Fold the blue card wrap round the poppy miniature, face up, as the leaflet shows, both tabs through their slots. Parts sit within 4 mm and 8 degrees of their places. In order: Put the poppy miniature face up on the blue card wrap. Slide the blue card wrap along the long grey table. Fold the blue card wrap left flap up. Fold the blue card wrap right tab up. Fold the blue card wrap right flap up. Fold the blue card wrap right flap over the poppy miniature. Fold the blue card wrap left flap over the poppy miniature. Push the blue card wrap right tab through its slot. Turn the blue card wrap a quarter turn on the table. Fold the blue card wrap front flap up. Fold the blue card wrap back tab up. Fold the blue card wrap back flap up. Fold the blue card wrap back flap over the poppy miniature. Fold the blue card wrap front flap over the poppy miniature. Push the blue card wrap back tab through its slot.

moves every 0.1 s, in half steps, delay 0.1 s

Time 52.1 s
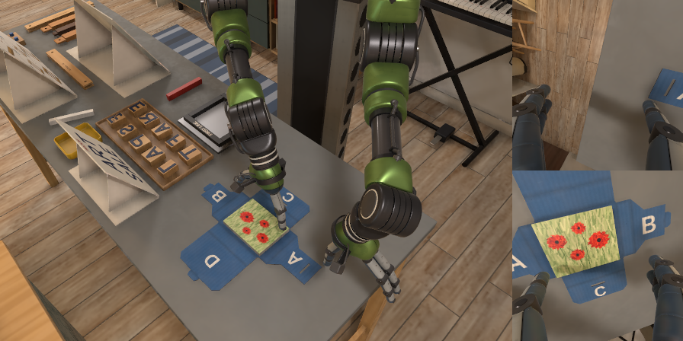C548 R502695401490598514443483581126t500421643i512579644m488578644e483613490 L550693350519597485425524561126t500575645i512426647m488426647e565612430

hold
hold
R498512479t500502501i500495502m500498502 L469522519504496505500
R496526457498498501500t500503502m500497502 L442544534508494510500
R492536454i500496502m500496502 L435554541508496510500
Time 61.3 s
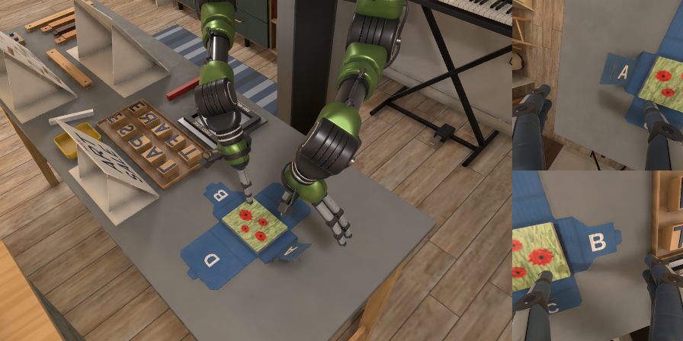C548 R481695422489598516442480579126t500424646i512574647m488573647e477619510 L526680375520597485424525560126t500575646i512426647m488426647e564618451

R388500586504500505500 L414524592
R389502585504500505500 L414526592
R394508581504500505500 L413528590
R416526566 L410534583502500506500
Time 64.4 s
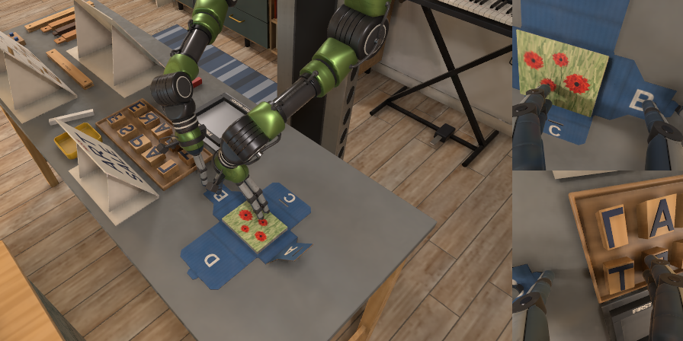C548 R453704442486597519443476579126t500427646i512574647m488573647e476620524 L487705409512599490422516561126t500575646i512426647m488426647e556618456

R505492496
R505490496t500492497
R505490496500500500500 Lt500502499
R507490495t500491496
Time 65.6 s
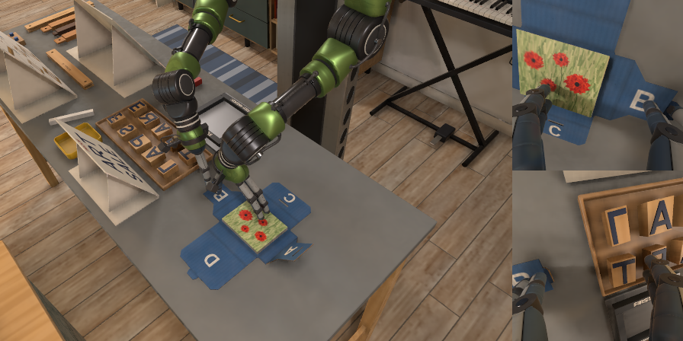C548 R455701440486597519443476579126t500417641i512574647m488573647e476620524 L487705409512599490422516561126t500576645i512426647m488426647e556618456

Rt500508504 Lt500501500
hold
Rt500505502
R500498504 Lt500501500
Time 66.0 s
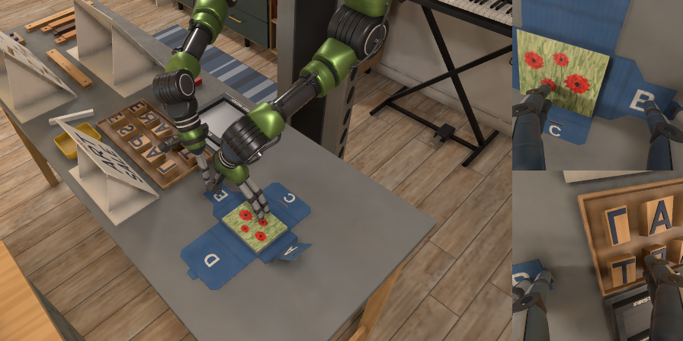C548 R455701440486597519443476579126t500423645i512574647m488573647e476620524 L487705409513599490422516561126t500576645i512426647m488426647e556618456

R497500519500504500500
R493502531500506500500
R491510532500506500500
R494516522
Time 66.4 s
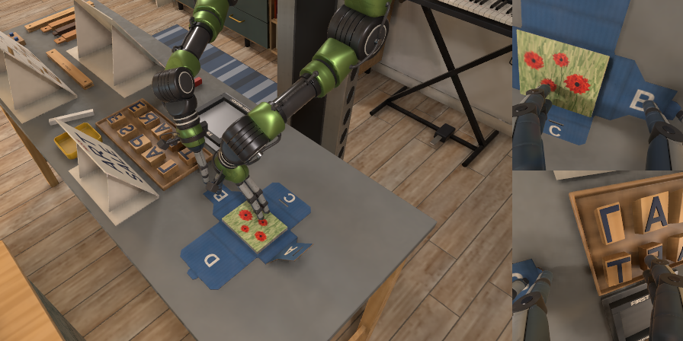C548 R454701443486597519445476580126t500425646i512574647m488573647e476620526 L487705409512599490422516561126t500576645i512426647m488426647e556618456

R497516508
R500512500
R504506494
R510500492
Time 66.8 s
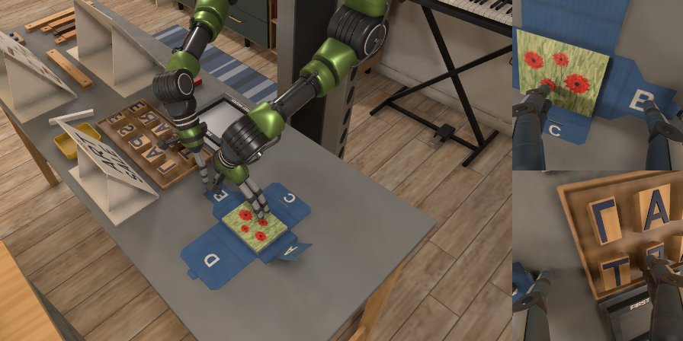C548 R454703445486597520445476580126t500425646i512574647m488573647e477620527 L487705409512599490422516561126t500575645i512426647m488426647e556618456

R510498492 Lt500501500
R510498492
R508496493t500499499
R508496493
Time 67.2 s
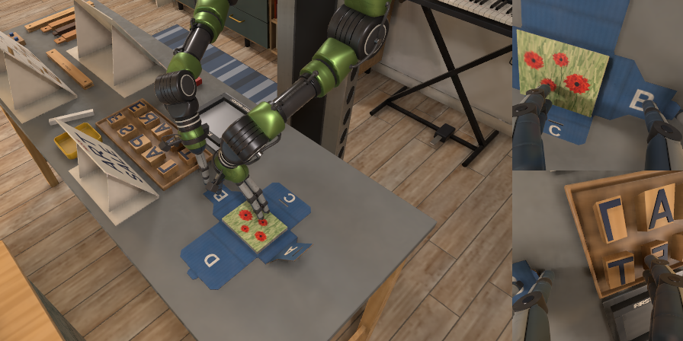C548 R455703443486597520445476580126t500428647i512574647m488573647e477620526 L487705409512599490422516561126t500575646i512426647m488426647e556618456

R509494494t500495498
R507492495t500495498
R505492496 Lt500501499
R503492497
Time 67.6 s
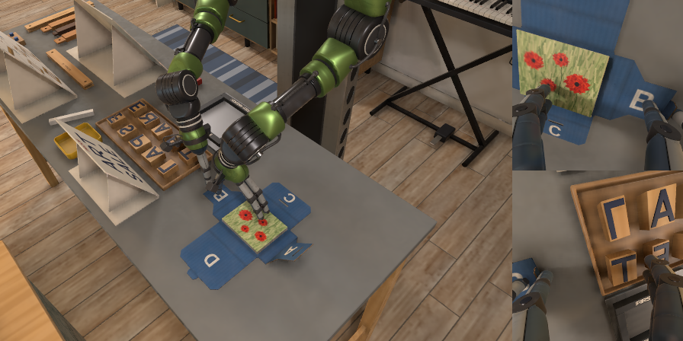C548 R456702442486597520445476580126t500425645i512574647m488573647e476620526 L487705409512599490422516561126t500575646i512426647m488426647e556618456

Rt500498499 Lt500501499
R502496499 Lt500501499
hold
hold
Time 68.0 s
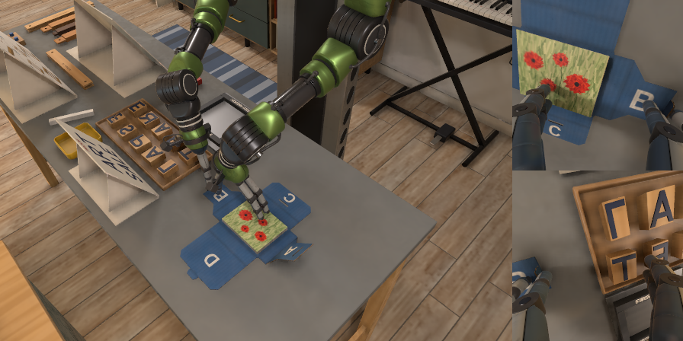C548 R457701442486597520445476580126t500424645i512574647m488573647e476620525 L487705409512599490422516561126t500575645i512426647m488426647e556618456

Rt500499500
L503504501
hold
R498496505
R488492518
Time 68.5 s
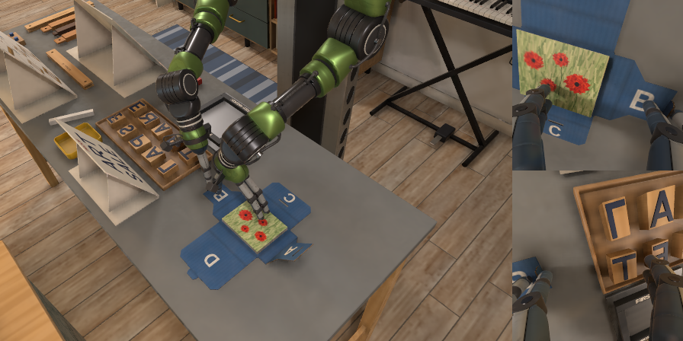C548 R457701442486597520445476580126t500424645i512574647m488573647e476620525 L487705409512599490422516561126t500575645i512426647m488426647e556618456

R488492530 L503500501
R505502541t500500499 L507492502497504497500t500500501
R524512538t500501500 L520486501497506497500
R532518520 L547486494
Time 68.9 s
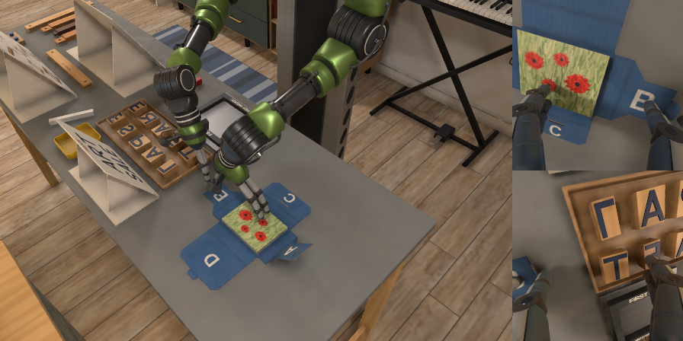C548 R455701445486597520445476580126t500424645i512574647m488573647e477620529 L488705409513599490423516561126t500576645i512426647m488426647e557618457

R526516500 L571490485
L588494478t500499500
L581500481
L551508488
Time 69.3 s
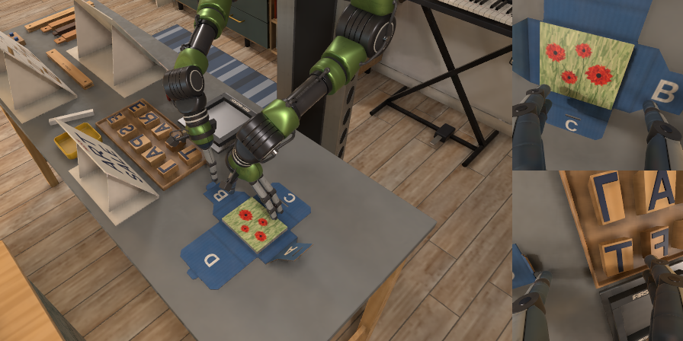C548 R460703447486597520445476580126t500424645i512574647m488573647e478620531 L498703407513598489424517563126t500576646i512426647m488426647e563620460

R502500499 L522516496
R505500496 L506516500
R508500493 L501510502
R510500492 L501508502
